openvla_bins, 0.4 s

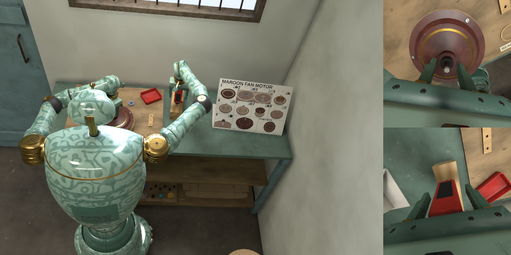R -75 -179 1896, -11 61 79, -99 -12 -5, 78. L -420 -87 1794, -12 61 79, 71 60 -36, 46. Base. Camera 1547, 11 -61 -79

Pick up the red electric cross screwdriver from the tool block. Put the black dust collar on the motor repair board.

128 128 129 128 128 128 181 127 133 134 128 128 128 108 128 128 128
